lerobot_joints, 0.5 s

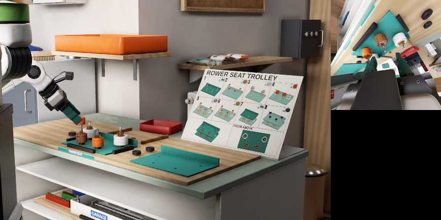R joints -63 56 83 134 -71 -75 -160, 665 -159 120, 25 -62 -74, 97 16 19, 56. Torso joints 428. Base. Camera -1092 -309 449, 98 -9 -17, -9 -100 0
{"j1.pos": -62.9, "j2.pos": 56.4, "j3.pos": 83.3, "j4.pos": 134.1, "j5.pos": -71.1, "j6.pos": -75.2, "j7.pos": -159.9, "grip.pos": 60, "t1.pos": 427.5, "forward.pos": 0.0, "left.pos": 0.0, "turn_left.pos": 0.0}

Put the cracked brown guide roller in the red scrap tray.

{"j1.pos": -90.9, "j2.pos": 37.9, "j3.pos": 104.0, "j4.pos": 129.4, "j5.pos": -72.4, "j6.pos": -62.2, "j7.pos": -144.7, "grip.pos": 60, "t1.pos": 427.1, "forward.pos": 0.0, "left.pos": 0.0, "turn_left.pos": 0.0}
